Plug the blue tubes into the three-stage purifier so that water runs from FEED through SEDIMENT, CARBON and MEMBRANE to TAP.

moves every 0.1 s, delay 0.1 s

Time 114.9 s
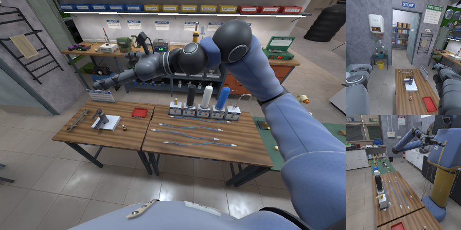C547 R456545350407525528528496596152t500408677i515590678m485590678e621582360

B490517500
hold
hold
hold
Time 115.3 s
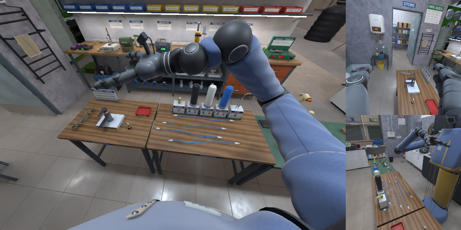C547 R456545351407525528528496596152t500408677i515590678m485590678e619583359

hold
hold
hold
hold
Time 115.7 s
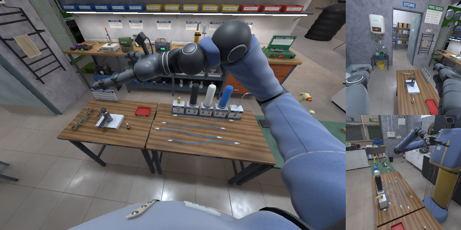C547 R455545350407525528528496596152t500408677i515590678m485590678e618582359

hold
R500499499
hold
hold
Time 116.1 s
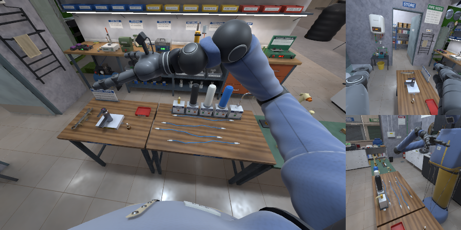C547 R456545350407525528528496596152t500408677i515590678m485590678e618582359

hold
hold
hold
hold
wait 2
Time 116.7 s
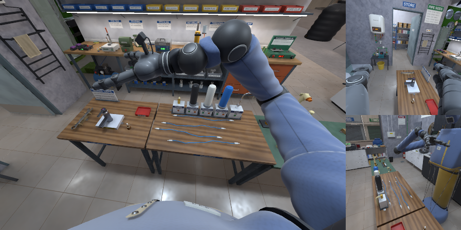C547 R455545350407525528528496596152t500408677i515590678m485590678e618582359

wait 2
R498500499499500500500
R499501501498501500500
R500502502497502500500
R501502503496502501500
R501504505494503501500
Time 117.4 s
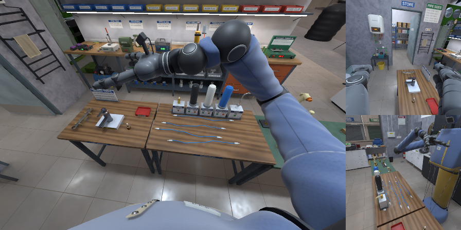C547 R456546351408525529529499596152t500408677i515590678m485590678e618582359

R502505506493504501500
R502506507492504501500
R503507509491505501500
R503508510490505501500
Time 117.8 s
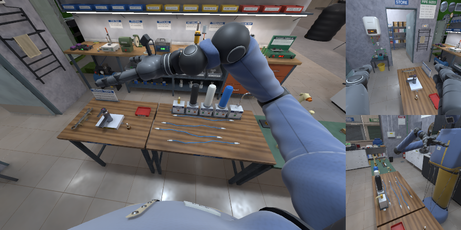C547 R457548354409527531534509594152t500408677i515590678m485590678e620584358

R504510511488506502500
R506511512487507502500
R507512514486508502500
R507513515486508503500e512504491
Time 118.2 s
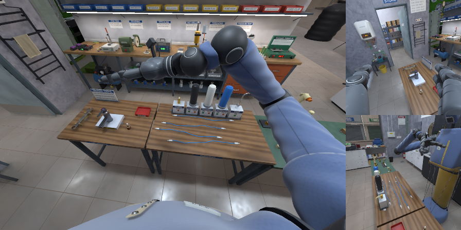C547 R460554360411530534543529586152t500408677i515590678m485590678e623586356

R508514515485509503500e514505491
R509515516484510503500e513505491
R510516517483511504500e513506490
R511518517482512504500
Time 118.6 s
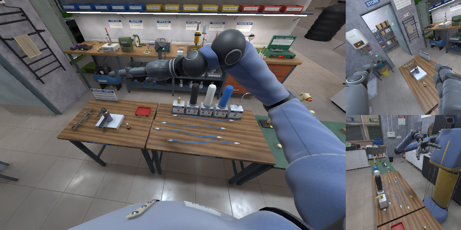C547 R464559367414534538550547572152t500408677i515590678m485590678e626586354

R512519517481512504500
R513519518481513505500
R514520519481514505500
R516522519480514506500e515505487
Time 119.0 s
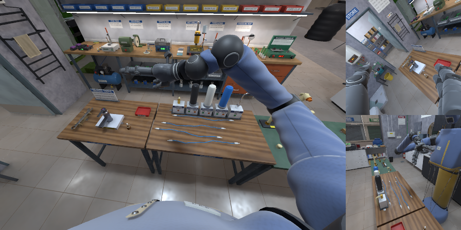C547 R470568375419539543557568546152t500408677i515590678m485590678e631589350

R517523518480515506500e518505487
R519524518480516506500e516505487
R519525518480517506500e515506488
R520526518480517507500e514504487
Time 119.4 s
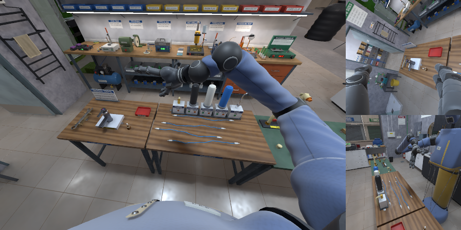C547 R479580385425546548555583505152t500408677i515590678m485590678e637592345

R521527517479518507500e516506487
R523527517480519508500e515504486
R525528517480520508500
R525528515480520508500
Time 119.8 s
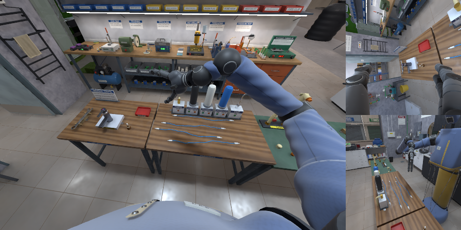C547 R488591392432553551543585470152t500408677i515590678m485590678e642593341

R526528514480521508500e514504487
R527529514481521508500e515503486
R528529513482522508500e515502486
R529530512482523509500e515503485
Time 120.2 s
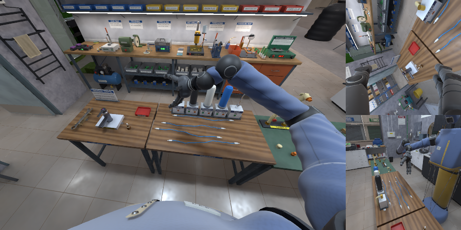C547 R502606400442561554514573433152t500408677i515590678m485590678e649595334

R530530510482523509500e513503485
R531531509483523508500e514504485
R531530508484524508500e515503485
R531529507485524508500e513502486
